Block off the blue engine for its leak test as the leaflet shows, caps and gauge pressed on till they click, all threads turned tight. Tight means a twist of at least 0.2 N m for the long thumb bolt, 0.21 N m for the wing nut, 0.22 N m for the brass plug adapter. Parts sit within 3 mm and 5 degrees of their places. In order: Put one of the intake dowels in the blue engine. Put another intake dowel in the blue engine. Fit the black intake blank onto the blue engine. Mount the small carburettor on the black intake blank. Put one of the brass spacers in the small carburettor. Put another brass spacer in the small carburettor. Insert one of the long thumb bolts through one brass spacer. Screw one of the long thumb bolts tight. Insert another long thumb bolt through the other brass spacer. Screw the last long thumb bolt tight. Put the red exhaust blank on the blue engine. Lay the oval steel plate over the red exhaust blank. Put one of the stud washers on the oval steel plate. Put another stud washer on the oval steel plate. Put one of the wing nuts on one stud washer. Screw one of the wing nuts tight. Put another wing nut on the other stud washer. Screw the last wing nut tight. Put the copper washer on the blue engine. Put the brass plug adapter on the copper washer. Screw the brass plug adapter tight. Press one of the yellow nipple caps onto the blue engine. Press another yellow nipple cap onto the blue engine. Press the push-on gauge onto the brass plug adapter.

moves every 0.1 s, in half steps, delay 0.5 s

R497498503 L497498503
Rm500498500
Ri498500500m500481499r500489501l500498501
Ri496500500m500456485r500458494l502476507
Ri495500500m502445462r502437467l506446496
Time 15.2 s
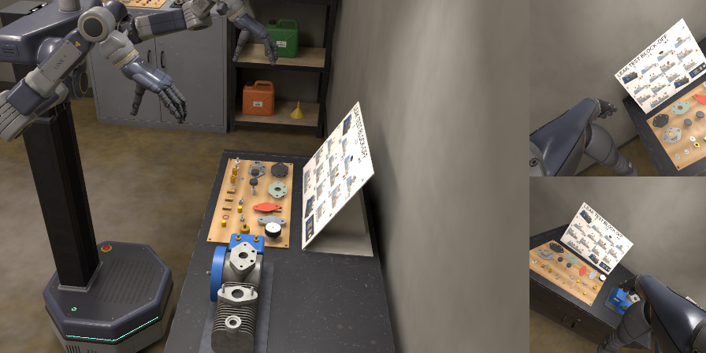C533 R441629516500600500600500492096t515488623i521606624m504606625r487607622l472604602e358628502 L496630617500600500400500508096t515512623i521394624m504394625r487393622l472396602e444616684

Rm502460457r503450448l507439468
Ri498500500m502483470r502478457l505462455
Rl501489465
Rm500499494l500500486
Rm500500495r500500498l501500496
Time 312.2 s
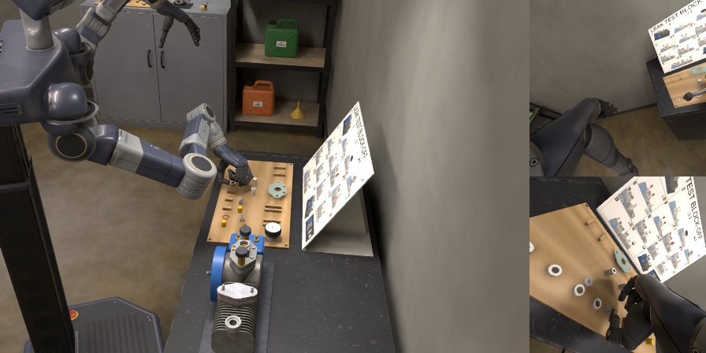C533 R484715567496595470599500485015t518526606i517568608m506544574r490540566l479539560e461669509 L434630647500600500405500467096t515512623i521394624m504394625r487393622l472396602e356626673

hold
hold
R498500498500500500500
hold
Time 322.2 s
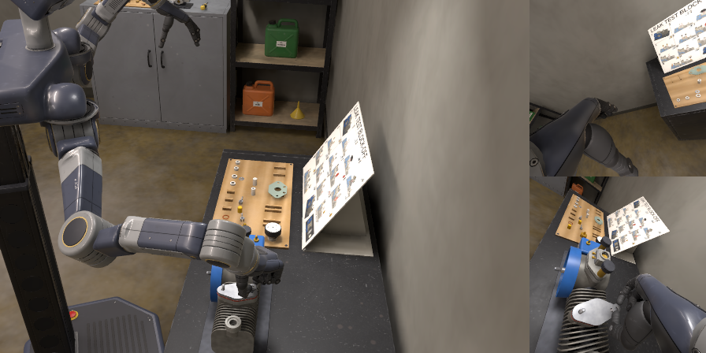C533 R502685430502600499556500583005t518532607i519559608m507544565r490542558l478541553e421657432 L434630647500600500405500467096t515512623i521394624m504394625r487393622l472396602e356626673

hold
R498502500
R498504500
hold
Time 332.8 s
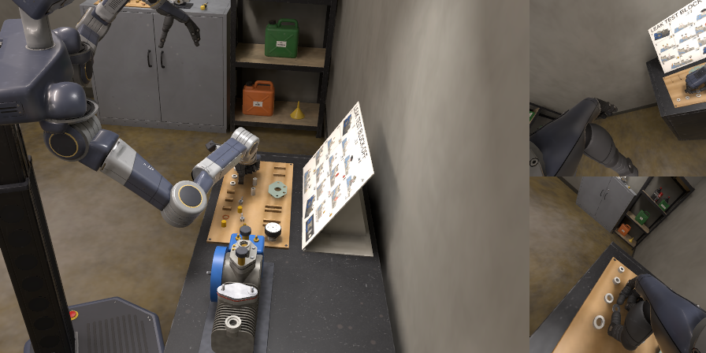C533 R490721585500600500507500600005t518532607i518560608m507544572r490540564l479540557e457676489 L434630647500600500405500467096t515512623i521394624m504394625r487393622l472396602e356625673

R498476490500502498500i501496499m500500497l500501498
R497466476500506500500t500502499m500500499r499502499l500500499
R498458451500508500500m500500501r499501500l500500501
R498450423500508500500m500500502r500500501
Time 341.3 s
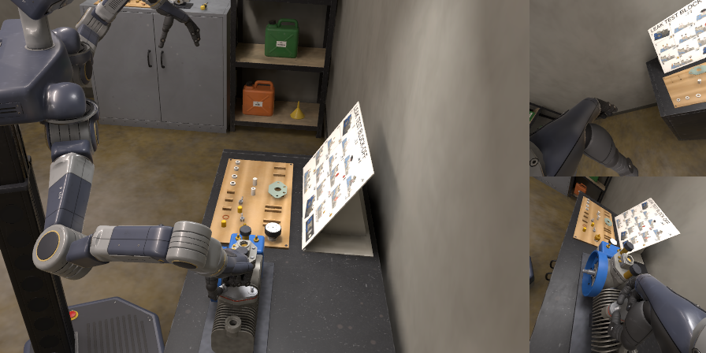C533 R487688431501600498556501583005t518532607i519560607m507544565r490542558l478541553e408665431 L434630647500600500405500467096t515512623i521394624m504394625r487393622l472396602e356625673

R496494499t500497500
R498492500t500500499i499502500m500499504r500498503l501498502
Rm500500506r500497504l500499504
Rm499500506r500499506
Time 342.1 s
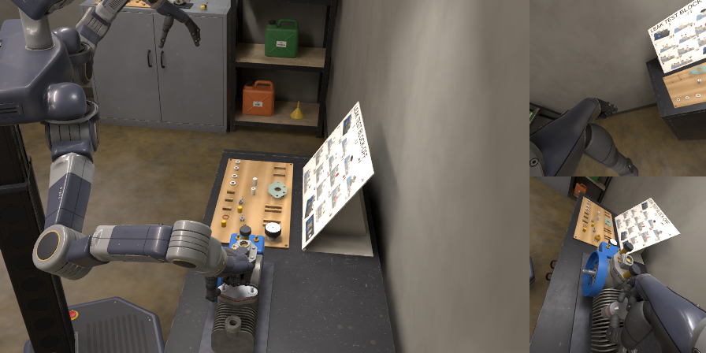C533 R487688431500600498556502583013t518526607i518565607m507544566r490542558l478541553e408665431 L434630647500600500405500467096t515512623i521394624m504394625r487393622l472396602e356625673

R498472500l501500501
R498454500
R498438500l501499501
R498430500
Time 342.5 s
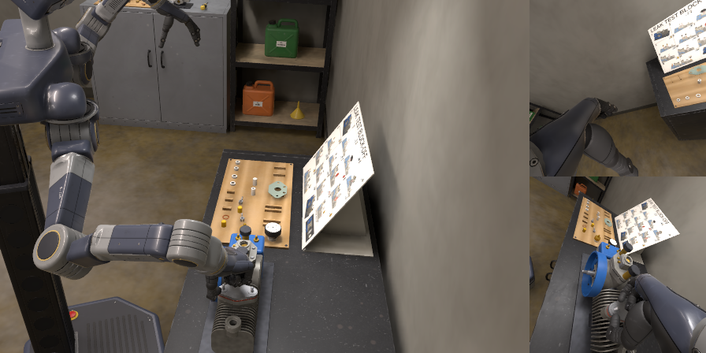C533 R487687431500600498556502583013t518527606i518566607m506543573r490540564l478540557e409665431 L434630647500600500405500467096t515512623i521394624m504394625r487393622l472396602e356625673

R498434500e510458490
R496458501
hold
hold
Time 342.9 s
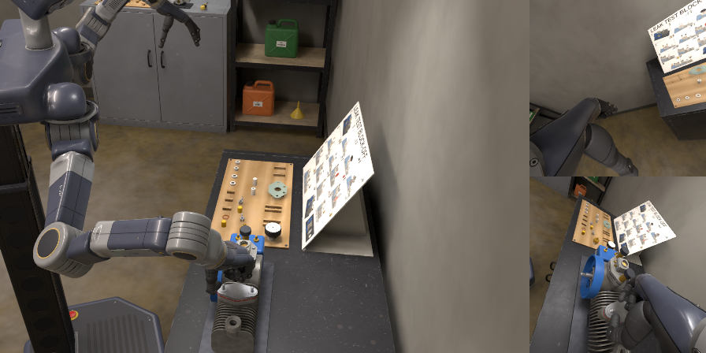C533 R487682431501600498556502583013t518527606i518566607m506543574r490540566l479540559e410662430 L434630647500600500405500467096t515512623i521394624m504394625r487393622l472396602e356625673

hold
hold
Ri500500501
Rt500498504i499504506
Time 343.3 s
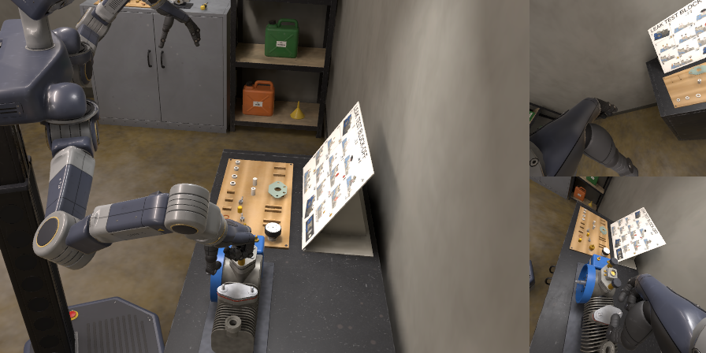C533 R487669431501600498556502583013t518527606i518566607m506543574r490540566l479539560e412654428 L434630647500600500405500467096t515512623i521394624m504394625r487393622l472396602e356625673

Rt500487514i497516515
Rt499474518i497530516
Rt500467512i499532508
Rt498475504
Rt498487499i501509499
R498498500t498494499
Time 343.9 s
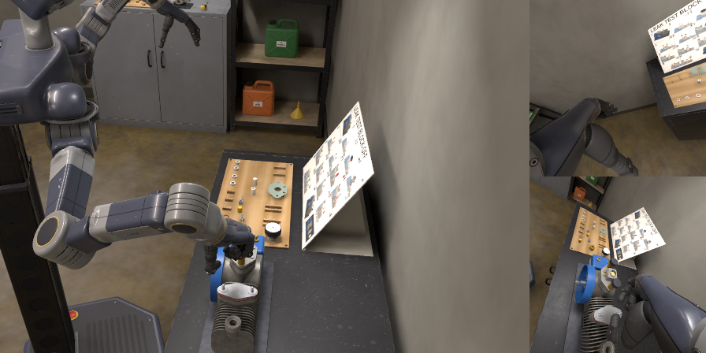C533 R487669431500600498556502583014t518527607i517568610m506543574r490540566l479539560e412654428 L434630647500600500405500467096t515512623i521394624m504394625r487393622l472396602e356625673

hold
R498496502500502500500t499507501i500496501
R498484509500510500500t500516501i500489501
R498472521500516500500t500516501i500488501
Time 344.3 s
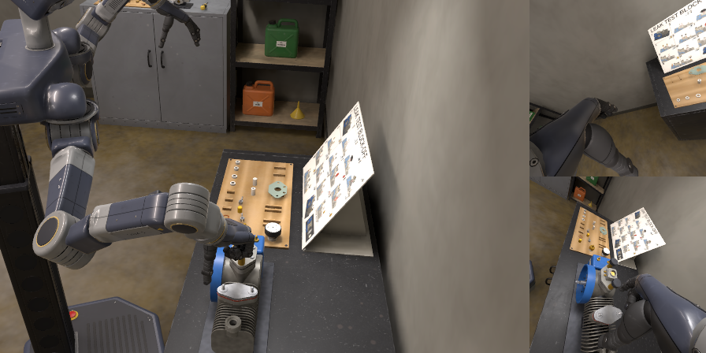C533 R487669431500600498556502583065t517494624i515603624m506543574r490540566l479539560e412654428 L434630647500600500405500467096t515512623i521394624m504394625r487393622l472396602e356625673

R500472549500520500500t500512500i500490500
R500478578500520500500t500512500i500490500
R502490594500520500500t500514500i500490500e495520505
R503502602502520500500t500513500i500490500e499520506
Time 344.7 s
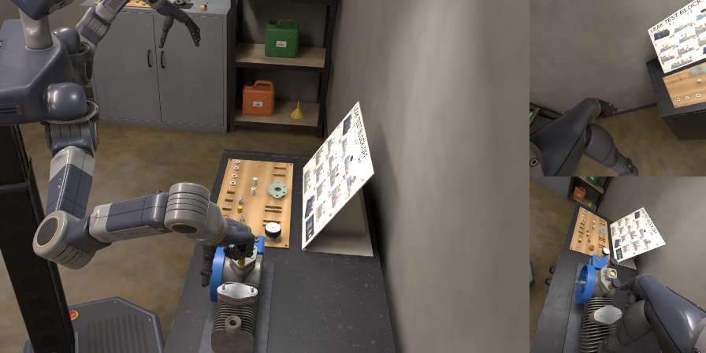C533 R487669432500600498556502583068t515490623i515603625m506543574r490540566l479539560e412654428 L434630647500600500405500467096t515512623i521394624m504394625r487393622l472396602e356625673

R502510602502520500500t500510500i500490500e502524508
R502516602502522500500t500508500i500488500e510524510
R503520600502522500500t500508500i500487500e517520511
R503524600502520500500t500500499i500496499e521518512
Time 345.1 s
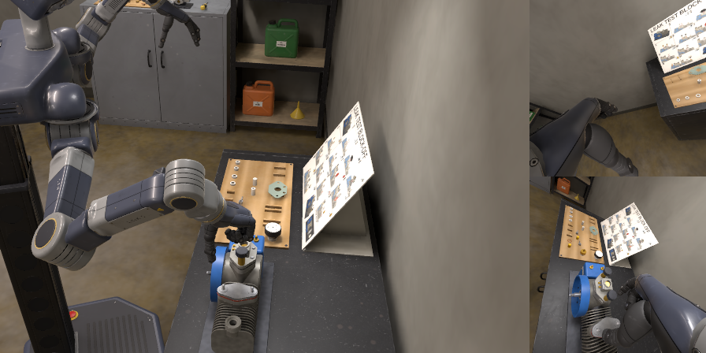C533 R487664441500600497567502574043t515508624i515588626m506543574r490540566l479539560e411656428 L434629647500600500405500467096t515512623i521394624m504394625r487393622l472396602e356625673

R503528598502520500500t501507498i501492498m500500498r500500498l500500498e526516515
R503530598502520500500t500499500i500498500m500500501r500499500l500501500e534512517
R502534596502520498500t500504500i500494500m500500499r500500499l500500499
R502538594500520498500t500504500i500494499m500500497r500500497l500500498
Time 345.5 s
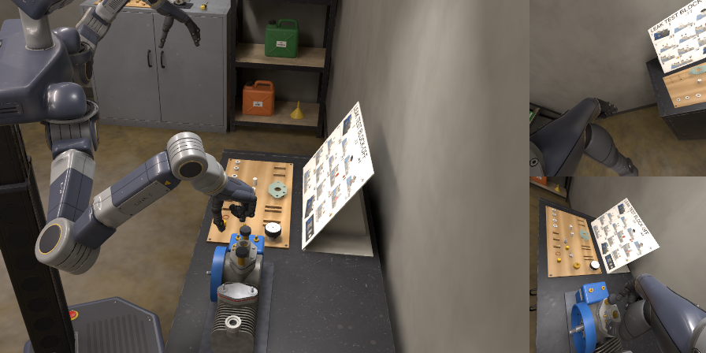C533 R488666464499600498578502563021t515523625i515575626m506543574r490540566l479539560e411660430 L434630647500600500406500467096t515512623i521394624m504394625r487393622l472396602e356625673

R501542592500520500500t500501500i500499500m500500501r500500501l500500501
R503544591502520500500t500501500i500499500m500500502r500500501l500500501
R503550589502522500500t500504499i500496499m500500499r500501499l500500499e553514538
R502554584502522500500t500501500i500499500m500501501r500500501l500500501e552514542
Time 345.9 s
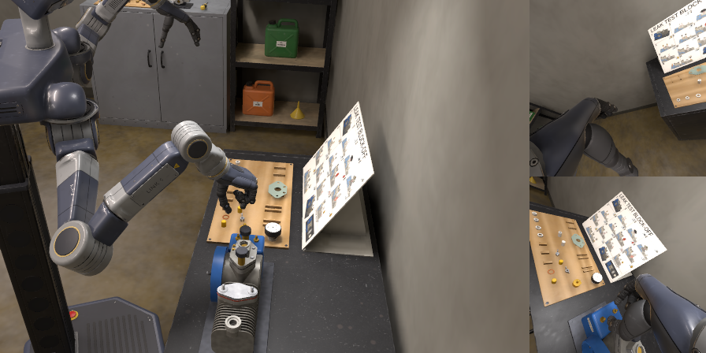C533 R490672485499600499587501550011t516528623i516565625m506543573r490540565l479539559e417664433 L434630647500600500405500467096t515512623i521394624m504394625r487393622l472396602e356625673

R501560580502520498500t499499501i499503501r500500501
R501568573500520498500m500500502
R501578561500520500500
R500582547502520500500t500499500e511538541
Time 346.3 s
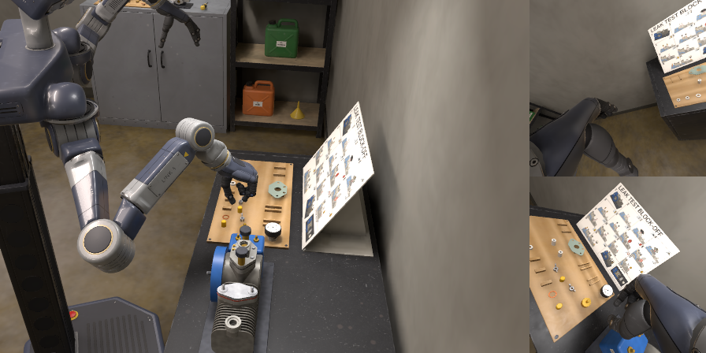C533 R491681505499600499593501536008t515530624i516563625m506543573r490540565l478539559e428667439 L434630647500600500405500467096t515512623i521394624m504394625r487393622l472396602e356625673

R500566527502512498500
R498544509500504498500
R498522498
hold
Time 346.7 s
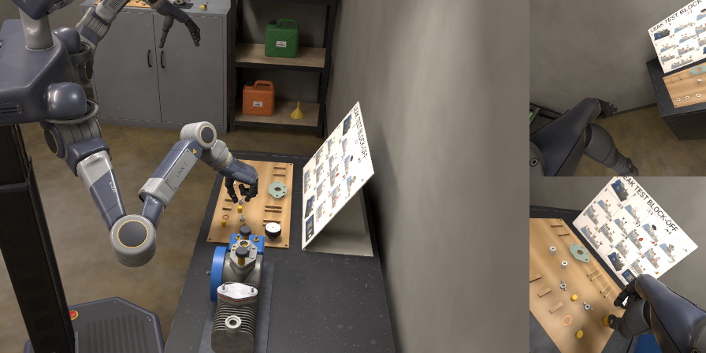C533 R492695523500600499598501521009t515530624i515563626m506544574r490540566l478539560e438672450 L434630647500600500405500467096t515512623i521394624m504394625r487393622l472396602e356625673

hold
hold
R498498500
R498500500
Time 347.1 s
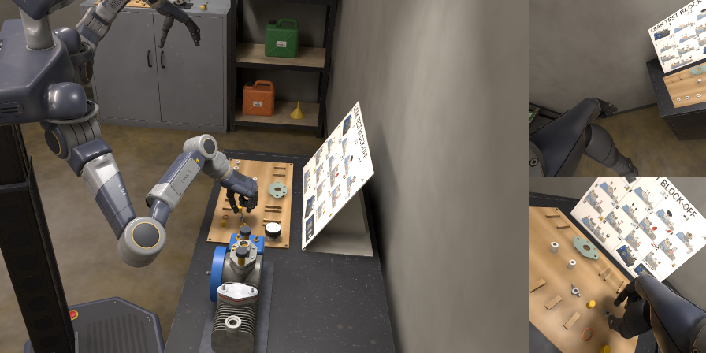C533 R492709530500600499599500512010t515529624i515564626m506543574r490540566l478539560e438679455 L434630647500600500405500467096t515512623i521394624m504394625r487393622l472396602e356625673

R498516498500508500500
R498530498500514500500
R498526498500518500500
R498516498500518500500
hold
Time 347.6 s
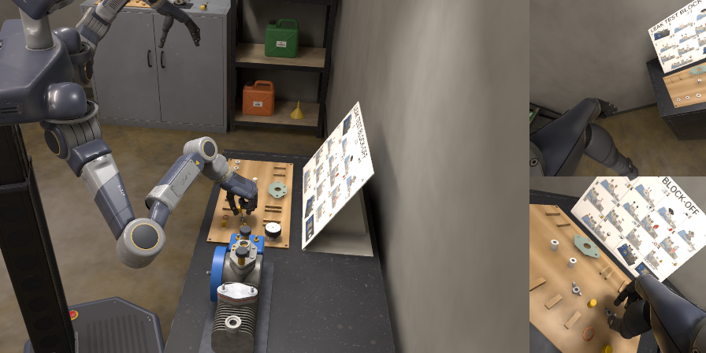C533 R492710530500600499599500512010t515529624i515564626m506543574r490540566l478539560e438679456 L434630647500600500405500467096t515512623i521394624m504394625r487393622l472396602e356625673

hold
hold
hold
Ri500501500
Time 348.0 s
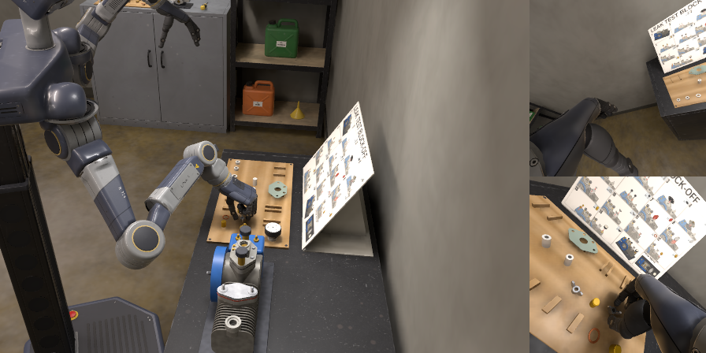C533 R492715530500600500600500501010t515529624i515564626m506543574r490540566l478539560e437682458 L434630647500600500405500467096t515512623i521394624m504394625r487393622l472396602e356625673

R500502498
hold
R500502498i500501500
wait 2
Rt500504500i500497500
Rt500505500i500496500
Rt500505500i500496500
Rt500505500i500495500
Rt500505500i501494500
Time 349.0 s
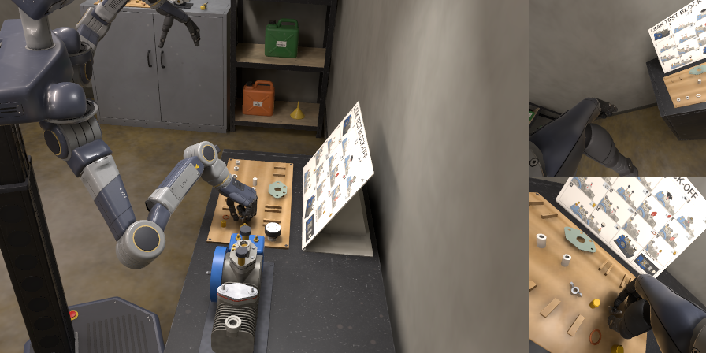C533 R492716530500600499600500499010t515529624i515563625m506543574r490540566l478539560e437683459 L434630647500600500405500467096t515512623i521394624m504394625r487393622l472396602e356625673

Rt500505500i501493500
Rt501502499i501495498
Rt501506497i502491496m500500498r500500498l501500498
Rt501509497i502490496m500500497r500500497
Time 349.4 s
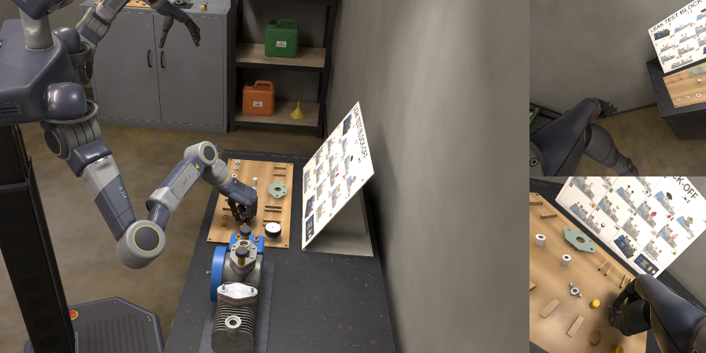C533 R493716530500600499600500499004t515533624i515561626m506543574r490540566l478539560e437683459 L434630647500600500405500467096t515512623i521394624m504394625r487393622l472396602e356625673

Rt501510497m500500497r500500497l501500497
Rt501509498i501492498m500500497r500500497
Rm500500497r500500497l501500497
Rt501509497m500500497r500500497
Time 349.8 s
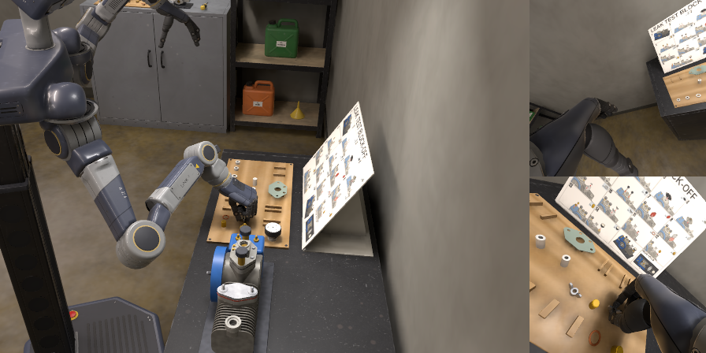C533 R492716530500600499600500499001t515535625i516559626m506543574r490540566l478539560e437683459 L434630647500600500405500467096t515512623i521394624m504394625r487393622l472396602e356625673

R498500498
R498492498m500500497r500501497l500500498
R497478497500502500500
R499444488502508500500e520476498
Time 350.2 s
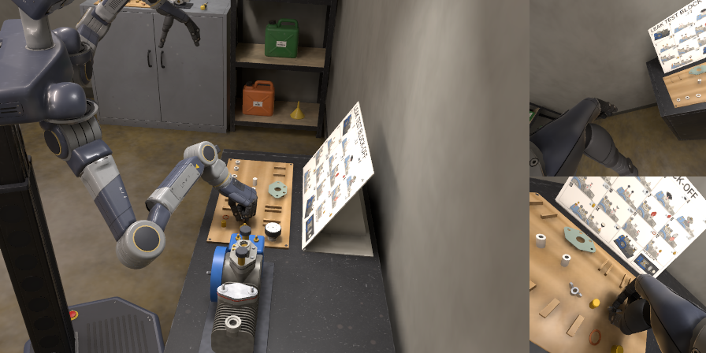C533 R492716530500600499600500499000t515535624i516558626m506544570r490540562l479539557e437683459 L434630647500600500405500467096t515512623i521394624m504394625r487393622l472396602e356625673

R500416473500514500500m500500497r499501498l500501498e530464496
R503408456500516500500e524464489
R504416442500516500500e512466479
R505424427500516500500t502508498m500501498r500501499l500501499
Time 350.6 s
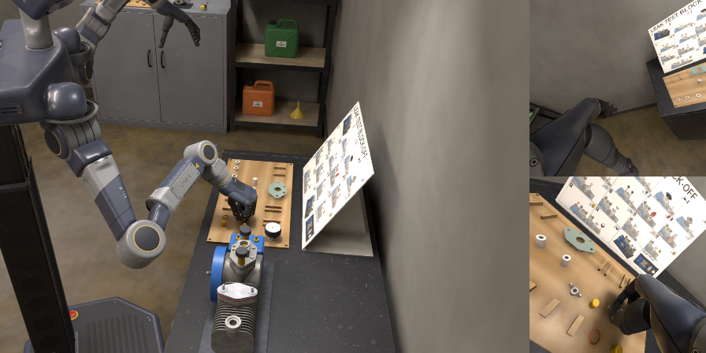C533 R492715530500600499600500499000t515536624i516558626m506544567r490540559l479539554e437683459 L434630647500600500405500467096t515512623i521394624m504394625r487393622l472396602e356626673

R504430421500516500500
R505436417500516500500
R506442415498516500500e484456454
R508446412498516500500e476428438
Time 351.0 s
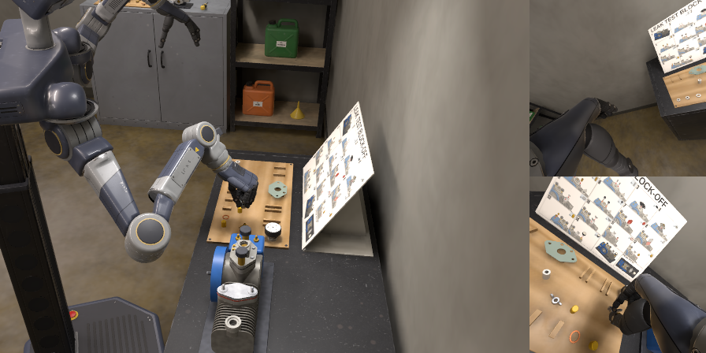C533 R493698523500600500599500489000t515536624i516558626m507544564r490541557l479540552e442677457 L434630647500600500406500467096t515512623i521394624m504394625r487393622l472396602e356625673

R507450408500518500500e466424436
R506454405500518500500e457428444
R506458405500520500500e458448458
R506462405500520500500e458470468
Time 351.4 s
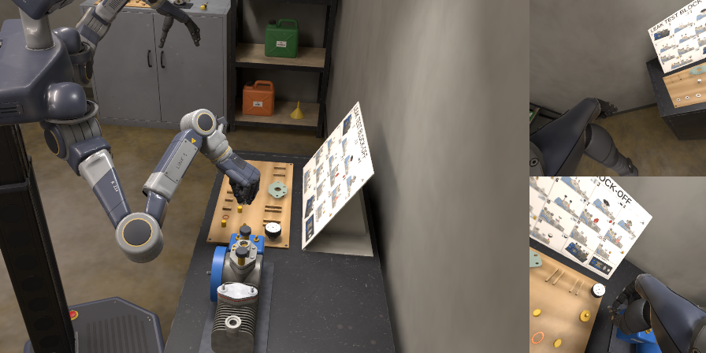C533 R494683506500600500597500477001t515536624i516558626m507545562r490542556l478541551e440671451 L434630647500600500405500467096t515512623i521394624m504394625r487393622l472396602e356625673

R508468402500520500500e465484479
R507472400500522500500e468484482
R507476400500524500500
R507482398498526500500
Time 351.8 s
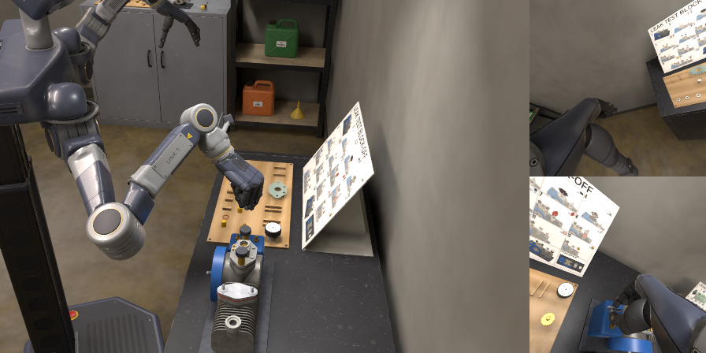C533 R496672486500600499593500464001t515536624i516558626m507545562r490542556l478541551e432656437 L434630647500600500405500467096t515512623i521394624m504394625r487393622l472396602e356626673

R507490398498526500500
R507502398500526498500e473496489
R506516403500528498500e474502491
R504538415498528500500e483514498
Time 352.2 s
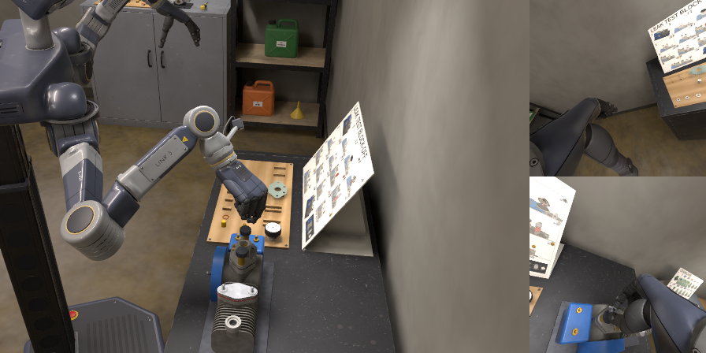C533 R498666465500600500586500449001t515536624i516558626m507545562r490542556l478541551e424651431 L434630647500600500405500467096t515512623i521394624m504394625r487393622l472396602e356626673

R504556434498526500500
R502554463500516498500e493538508
R499538486500506498500e495534507
R498518498
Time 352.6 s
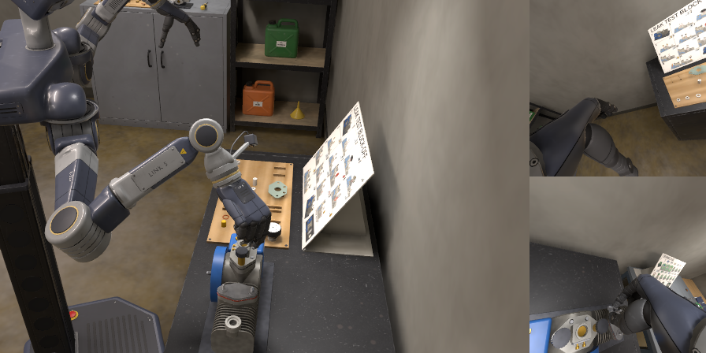C533 R500665442500600500574500433001t515536624i516558626m507545562r490542556l478541551e418650429 L434630647500600500405500467096t515512623i521394624m504394625r487393622l472396602e356626673

R496504501
hold
hold
R498500500
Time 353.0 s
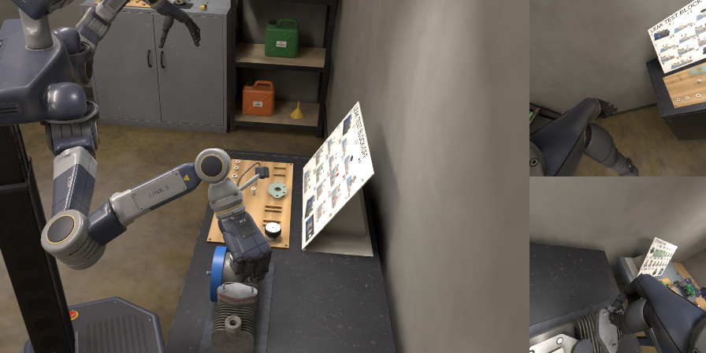C533 R501676430499600500564501423001t515536624i516558626m507545562r490542556l478541551e415655429 L434630647500600500405500467096t515512623i521394624m504394625r487393622l472396602e356625673

hold
R498502500
R496508501
R495512503
R496508501
